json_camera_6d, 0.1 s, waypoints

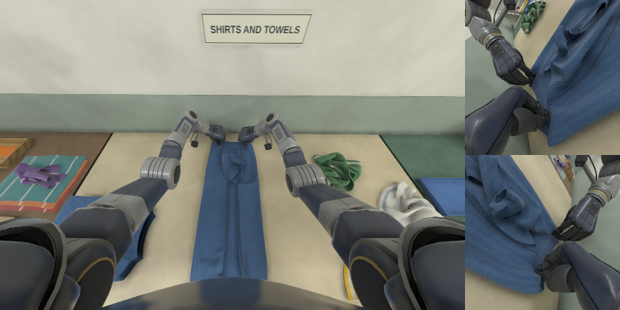R 72 -62 862, 1 33 94, -100 -1 1, 0, tips 13 63 114, 21 45 122, 3 50 123, -13 49 122, -28 51 109. L -77 -71 863, 1 33 94, -100 -1 2, 0, tips 15 -55 122, 23 -50 126, 4 -49 127, -13 -47 121, -28 -49 109. Base. Head 0 54. Camera 1482, 0 -58 -82
{"right": {"position": [0.072, -0.062, 0.862], "rotation": [-0.017, 0.944, -0.328, -1.000, -0.013, 0.014], "gripper": 0.000, "thumb": [0.013, 0.063, 0.114], "index": [0.021, 0.045, 0.122], "middle": [0.003, 0.050, 0.123], "ring": [-0.013, 0.049, 0.122], "little": [-0.028, 0.051, 0.109]}, "left": {"position": [-0.077, -0.071, 0.863], "rotation": [-0.013, 0.944, -0.331, -1.000, -0.008, 0.016], "gripper": 0.000, "thumb": [0.015, -0.055, 0.122], "index": [0.023, -0.050, 0.126], "middle": [0.004, -0.049, 0.127], "ring": [-0.013, -0.047, 0.121], "little": [-0.028, -0.049, 0.109]}, "base": [0.000, 0.000, 0.000], "head": [0.000, 0.950]}

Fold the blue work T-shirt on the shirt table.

{"right": {"position": [0.073, -0.078, 0.846], "rotation": [-0.017, 0.948, -0.316, -1.000, -0.014, 0.012], "gripper": 0.000, "thumb": [0.016, 0.042, 0.122], "index": [0.021, 0.054, 0.124], "middle": [0.003, 0.057, 0.124], "ring": [-0.013, 0.058, 0.121], "little": [-0.027, 0.059, 0.109]}, "left": {"position": [-0.077, -0.086, 0.848], "rotation": [-0.017, 0.944, -0.330, -1.000, -0.014, 0.013], "gripper": 0.000, "thumb": [0.016, -0.047, 0.122], "index": [0.022, -0.054, 0.125], "middle": [0.004, -0.053, 0.124], "ring": [-0.013, -0.059, 0.122], "little": [-0.028, -0.058, 0.110]}, "base": [0.000, 0.000, 0.000], "head": [0.017, 0.949]}
